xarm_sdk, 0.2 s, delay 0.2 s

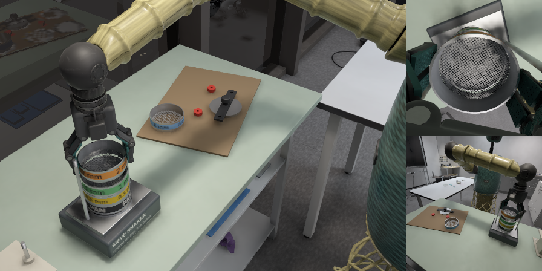R 740 202 197, -1 -1 -100, -75 -66 1, 101. Base. Camera 274 795 860, 28 -72 -64, -93 -37 1
arm.set_servo_cartesian([740.0, 201.9, 197.0, 179.4, 0.1, -48.9])
arm.set_gripper_position(765)
base.move(0.0, 0.0, 0.0)

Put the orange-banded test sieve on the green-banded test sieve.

arm.set_servo_cartesian([740.3, 202.3, 176.1, 179.6, 0.1, -48.9])
arm.set_gripper_position(706)
base.move(0.2, 0.0, 0.0)
